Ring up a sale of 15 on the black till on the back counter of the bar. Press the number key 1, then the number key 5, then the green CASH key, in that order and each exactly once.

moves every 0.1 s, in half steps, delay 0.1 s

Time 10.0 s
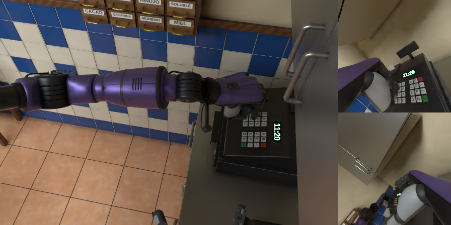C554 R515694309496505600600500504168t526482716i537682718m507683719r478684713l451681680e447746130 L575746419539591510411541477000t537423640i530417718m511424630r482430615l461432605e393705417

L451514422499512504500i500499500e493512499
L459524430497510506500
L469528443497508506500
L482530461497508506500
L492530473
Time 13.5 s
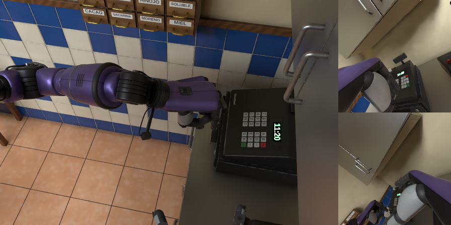C554 R515694309496505600600500504168t526482716i537682718m507683719r478684713l451681680e447746130 L534727397538592506409539485000t537423640i530416718m511424630r482430615l461432605e367713434

hold
hold
hold
hold
hold
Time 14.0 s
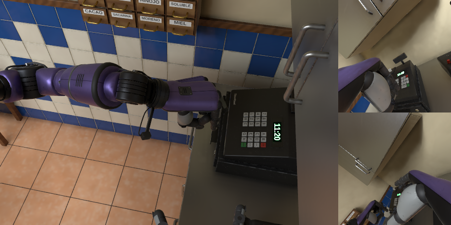C554 R515694309496505600600500504168t526482716i537682718m507683719r478684713l451681680e447746130 L534727397538592506409539485000t537423640i530416718m511424630r482430615l461432605e367713434

hold
hold
hold
hold
hold
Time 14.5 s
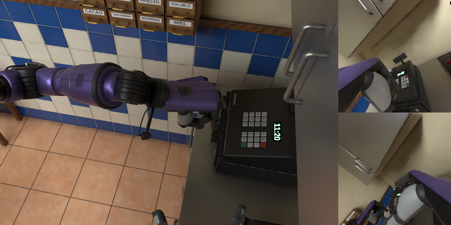C554 R515694309496505600600500504168t526482716i537682718m507683719r478684713l451681680e447746130 L534727397538592506409539485000t537423640i530416718m511424630r482430615l461432605e367713434

hold
hold
hold
hold
hold
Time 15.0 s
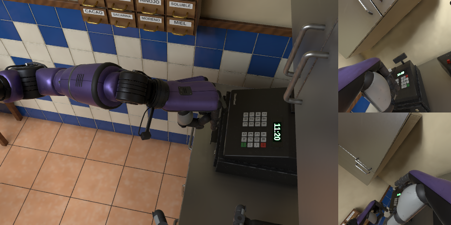C554 R515694309496505600600500504168t526482716i537682718m507683719r478684713l451681680e447746130 L534727397538592506409539485000t537423640i530416718m511424630r482430615l461432605e367713434

done
